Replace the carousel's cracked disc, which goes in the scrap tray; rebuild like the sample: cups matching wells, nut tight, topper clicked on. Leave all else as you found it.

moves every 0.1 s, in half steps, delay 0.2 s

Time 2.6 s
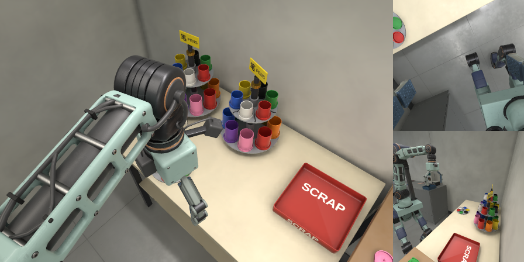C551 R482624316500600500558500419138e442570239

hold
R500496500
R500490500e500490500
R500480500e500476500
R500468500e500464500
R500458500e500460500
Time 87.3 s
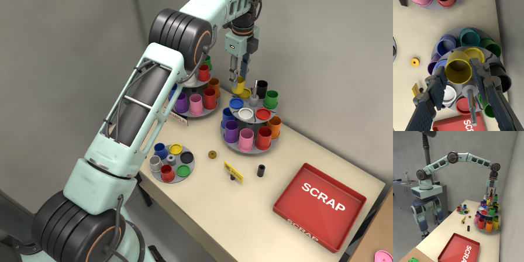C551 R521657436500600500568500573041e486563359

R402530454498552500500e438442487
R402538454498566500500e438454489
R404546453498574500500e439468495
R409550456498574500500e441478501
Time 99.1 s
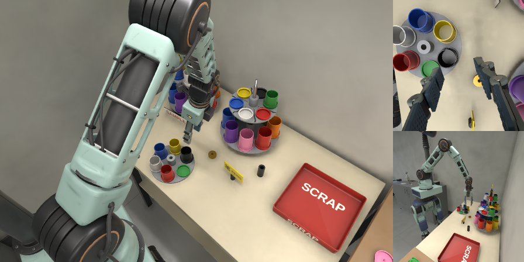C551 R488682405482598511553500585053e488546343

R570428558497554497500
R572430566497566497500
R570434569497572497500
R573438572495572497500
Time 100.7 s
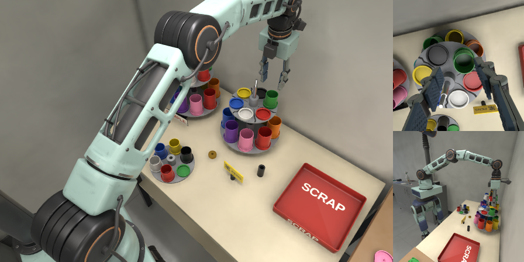C551 R554654427507599508574500433053e493567357

hold
R500500500
hold
hold
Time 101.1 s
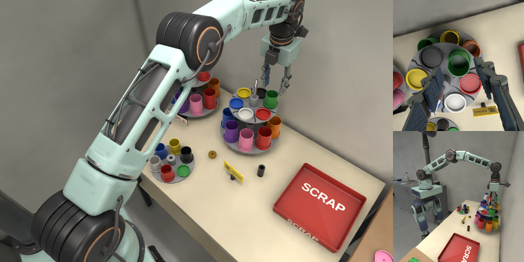C551 R554656427507599508574500432053e493567357

hold
R500508500
R500518500
R498532498
R498540498
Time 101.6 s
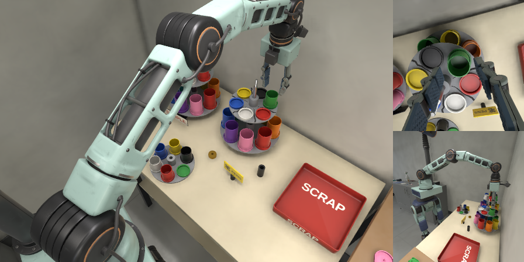C551 R554657427507599507574500433053e493568357

R498536498
R500524500500500500486
R500512500
hold
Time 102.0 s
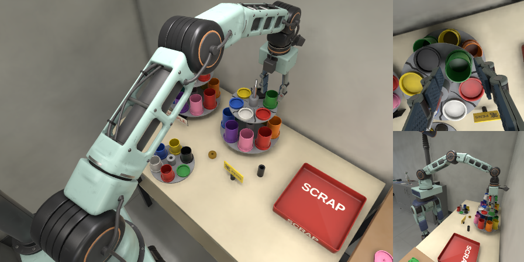C551 R554664427507600507574500433053e493570358

R500502500
hold
hold
hold
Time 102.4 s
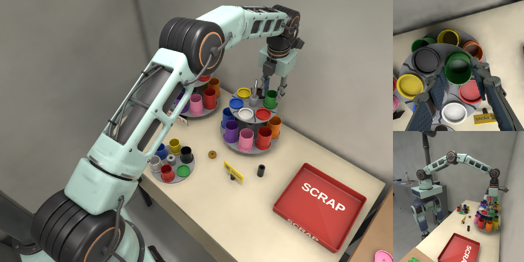C551 R554666427507599507574500433041e494571359

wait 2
R500486500
R500472498
R499448488
R494434475
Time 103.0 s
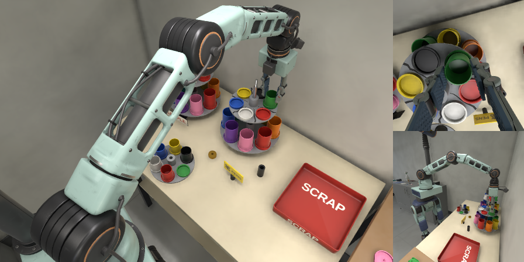C551 R554664427507600507574500433041e493569358

R479428451
R460434429500500500500e451400453
R435452426
R414472433
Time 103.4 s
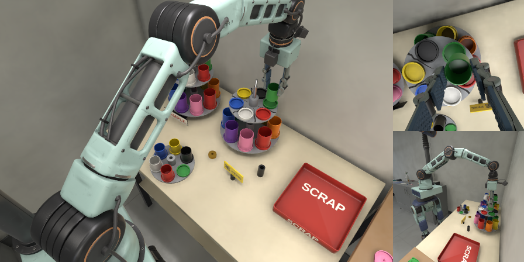C551 R551651419507599508574500433041e487553350

R400496446
R397512459
R393526468498498500500
R394534472
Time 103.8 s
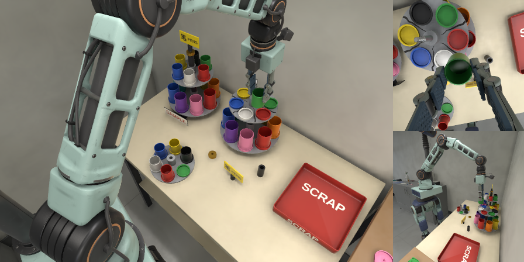C551 R532646405507599509574500433041e473536340

R398542473
R400552475
R405560476
R408566473
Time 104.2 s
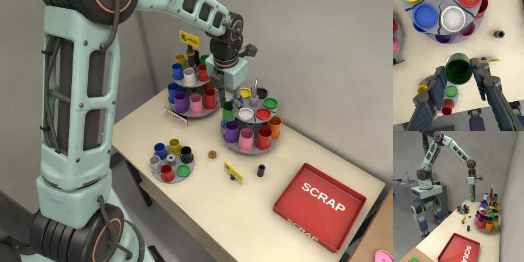C551 R512653400508599508575500433041e465531337

R418570471
R424576470498498502500
R428586469
R437586473500498500500
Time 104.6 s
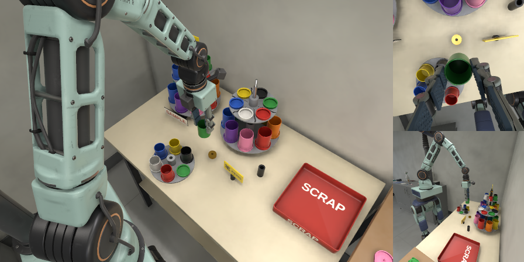C551 R490669393507599508575500433041e458532340

R447582475
R456574477
R472552486
R484534491
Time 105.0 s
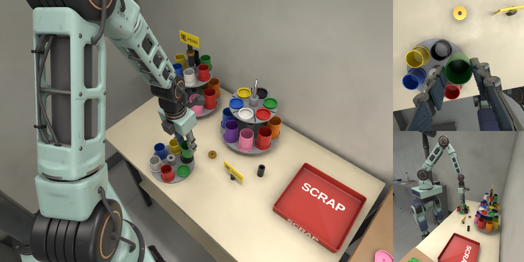C551 R477688387507599508575500434041e456540350

R491514498
R498504498
hold
hold
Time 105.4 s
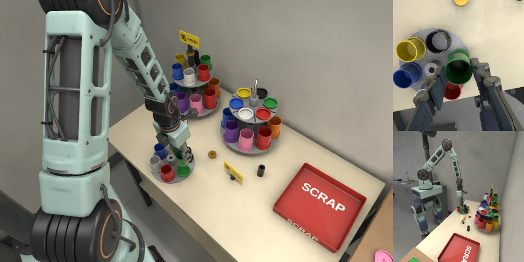C551 R474694385507599508575500434041e456542353

R500510500
R498522498
R498538498
R495548497
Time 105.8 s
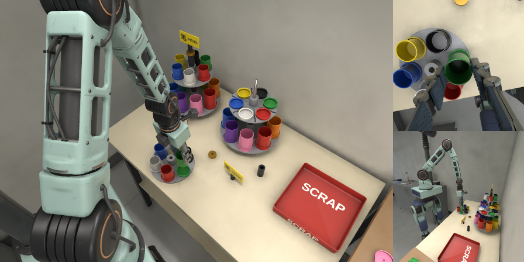C551 R474695385507599508575500434041e456543353

R496546499
R498538498
R500526500
R500518500500500500512
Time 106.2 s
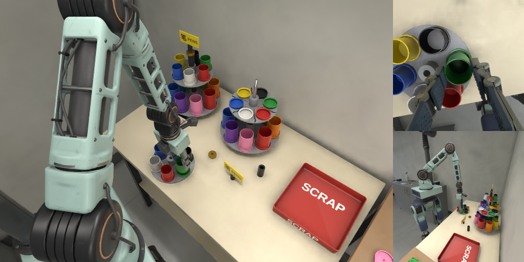C551 R473704385507599508575500434041e458550360

R500510500
R500506500
hold
hold
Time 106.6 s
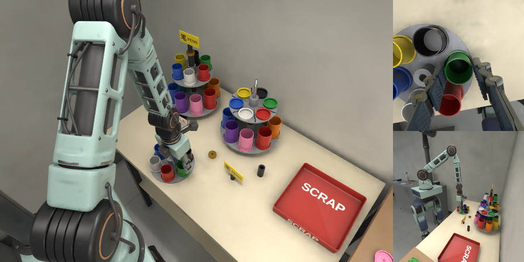C551 R473709385507599507575500434050e460554362

hold
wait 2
R500488500
R500472500
R502448502
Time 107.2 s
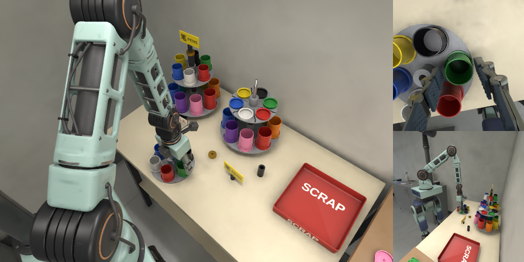C551 R473708385507599507575500434053e460553362

R507428505
R521412514500504500500
R538408524498508502495
R553410536497510503500
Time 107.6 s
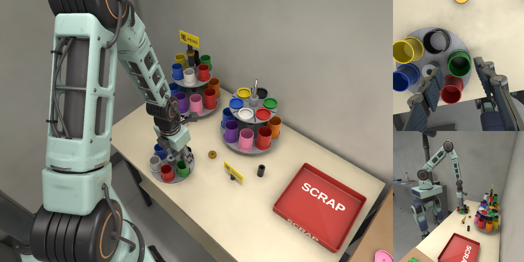C551 R475693386507599508575500434053e457542352

R562418540497514503500
R567426545497516503500
R574432547497516503500
R576436549497514503500e515506505
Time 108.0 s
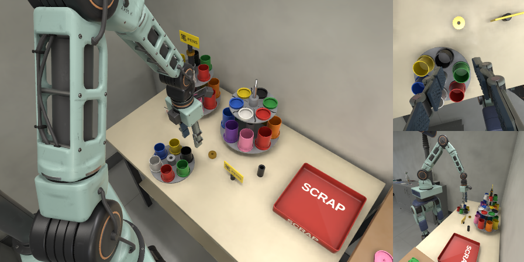C551 R488675394505600505568500427048e458535344

R580440550498514502500
R581442554498516502500
R583448553497516503500
R583450553498514502500
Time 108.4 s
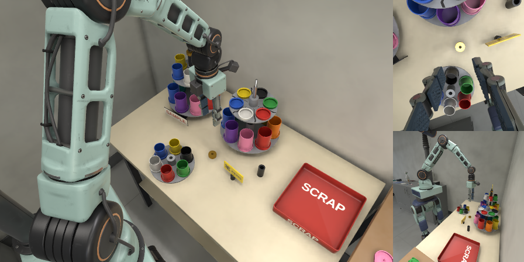C551 R505661405503600502559500419048e463538346

R586452555498514502500
R584454555498514502500
R584458555500512502500
R579464550500508502500
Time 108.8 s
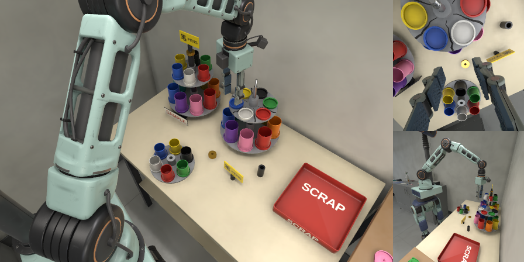C551 R523650417501600500550499413048e473547353

R571468546
R548480534502502500500
R527488523
R513494512
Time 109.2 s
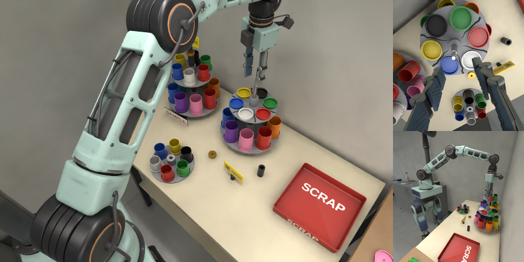C551 R537643426499600499546499411048e482559358

hold
hold
hold
R500510500
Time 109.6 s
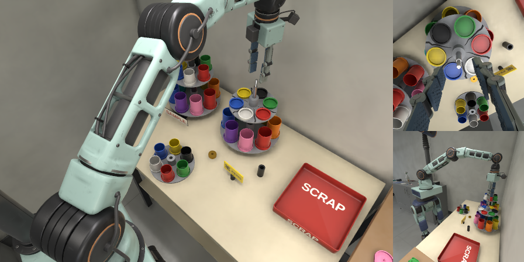C551 R539642428500600500546500411048e486563359

R500524500
R498544500
R498562498
R498572498
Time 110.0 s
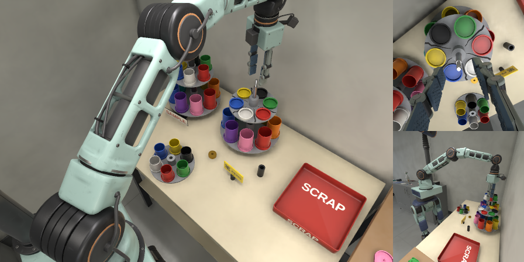C551 R539647428500600500546500411048e485564360

R500570498
R500566498
R500562498
R500546500
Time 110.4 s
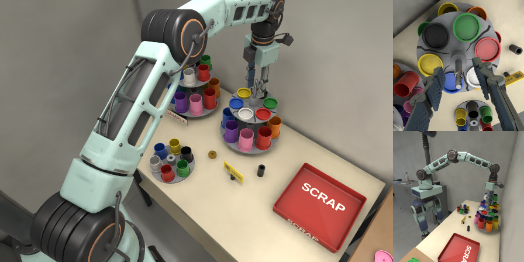C551 R539663427500600500546500411048e486569362

R500530500500500500470
R500514500
R500506500
hold
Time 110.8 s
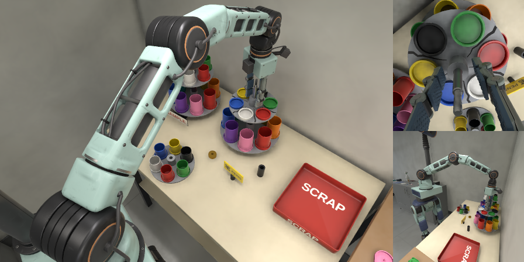C551 R539670427499600500546500411044e487571363

hold
hold
hold
R500488500
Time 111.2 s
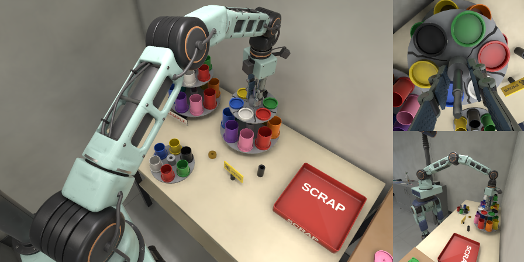C551 R539670427500600500546500411031e487572363

R500472500
R500450502
R500434502
R500430500
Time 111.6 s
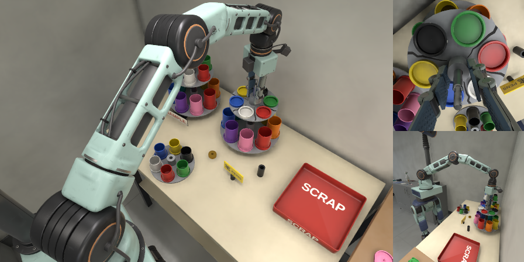C551 R539666427500600500546500411031e487570363

R500430500
R500430500
R500430500
R500430500
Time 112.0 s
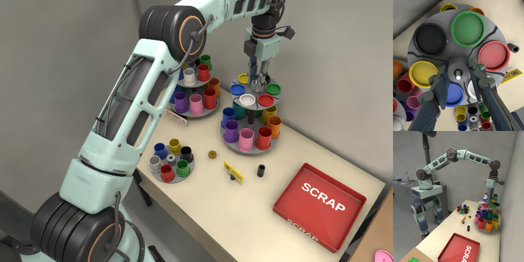C551 R539650428500600500546500411031e485564360

R502434498
R509438486e496484491
R521450467
R536472439
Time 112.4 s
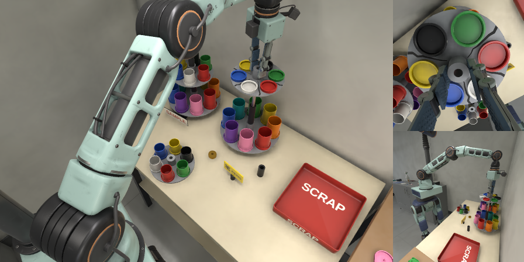C551 R540635426500600500546500411031e485560358

R551496415
R559516403
R557528404
R555540406
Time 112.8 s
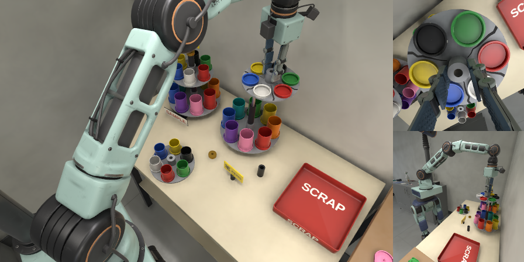C551 R548633413500600500546500411031e486554352

R552546411
R553554413
R551558415
R549564416
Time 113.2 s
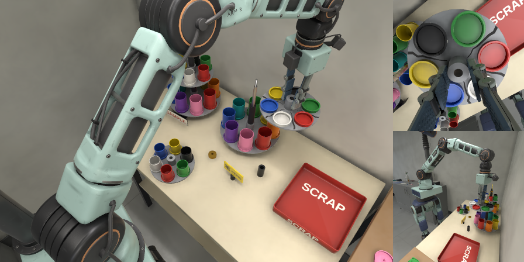C551 R560642393499600500546501411031e491549344

R548568418
R545572423
R543574427
R542580427
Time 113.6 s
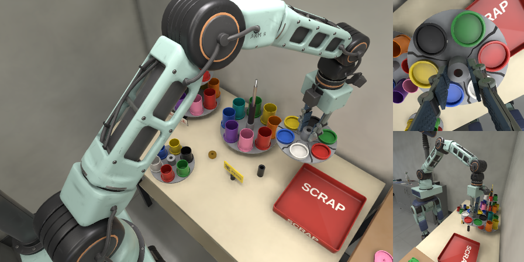C551 R572658373499600500546501411031e501552338

R540584432
R538586439e541546491
R534590441
R530584448
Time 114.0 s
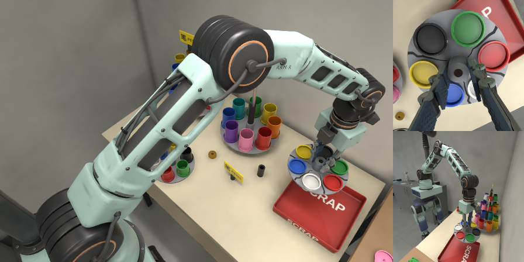C551 R581677358499600500546501411031e511561335

R524576458
R515552474
R509532484
R505514493
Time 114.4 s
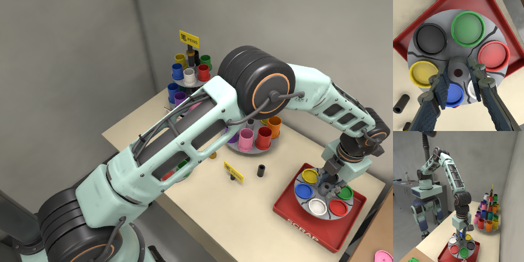C551 R587694349499600500546500411031e519572332

hold
hold
hold
hold
R500508500
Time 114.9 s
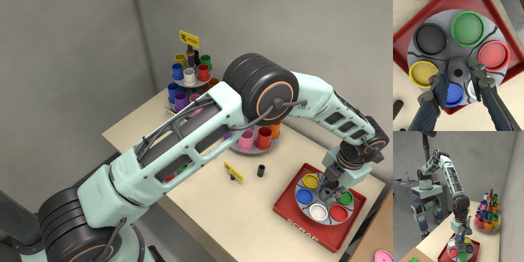C551 R587696348500600500546500411031e520573332

R498522502
R498542502
R498554502
R498552502
R500542502
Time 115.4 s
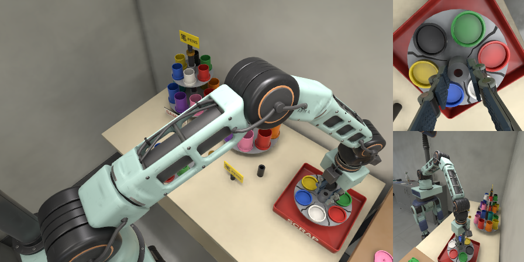C551 R587700349500600500546500411031e521576332

R500530500
R500522500500500498517
R500514500
R498508500500500500500
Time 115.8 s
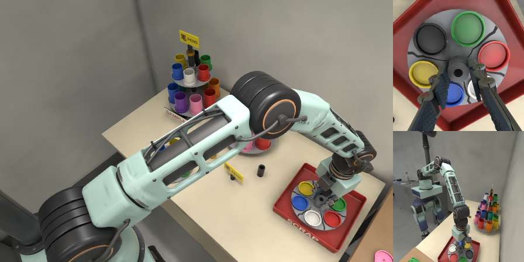C551 R587710349500600500546500411031e523583333

hold
hold
hold
R500486500
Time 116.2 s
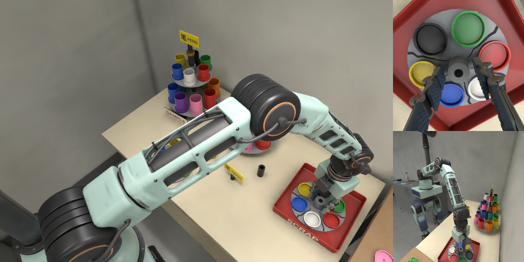C551 R587712349500600500546500411048e523585333

R500470500
R494458501
R485458505
R457460518
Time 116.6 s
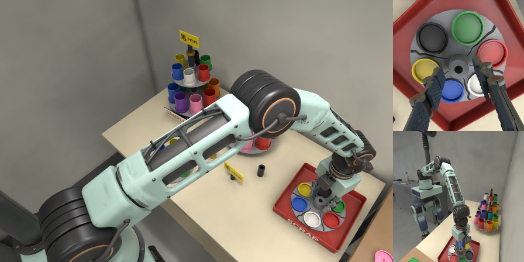C551 R587707349500600500546500411048e522580333

R426466528500500500494
R402474538500502500500
R390480540498504500500
R387484543498504502500
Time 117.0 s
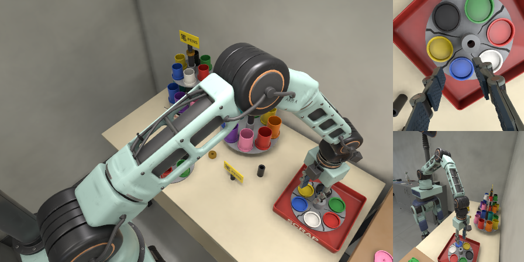C551 R572699355501600500545500411042e513567337

R389486543500504502500
R388490541500506502500
R386492541498506502500
R387494543498504502500e430472536
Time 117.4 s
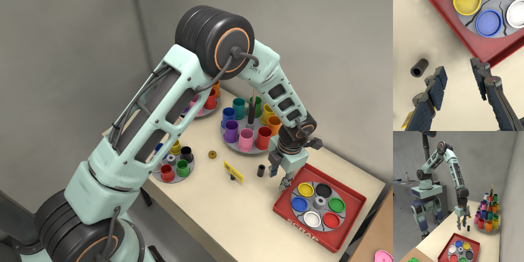C551 R547696364501600500542500409042e499556343

R387496543500504500500
R387496543500506500500
R387498543
R387500543500504502500
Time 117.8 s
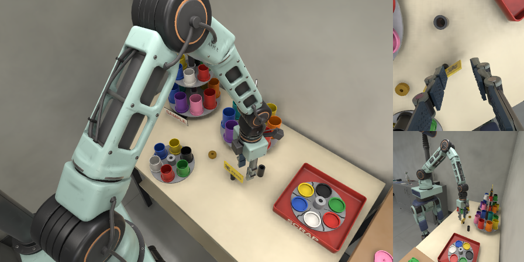C551 R522695373501600500539500408042e484550350

R385502544500506502500
R387502543500506502500
R387504543500504500500
R389506543500504500500
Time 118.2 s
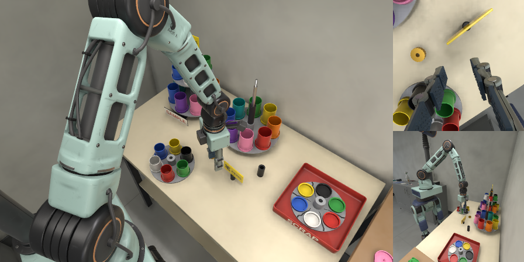C551 R497696382500600500535500406042e468547355

R389508543500504500500
R394512541
R408512536
R432510527500500502500
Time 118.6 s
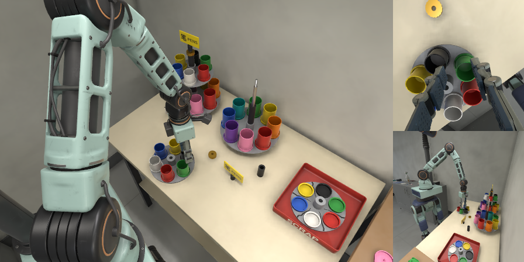C551 R475697390501600500533500406042e454548359

R460506515
R485504505
hold
hold
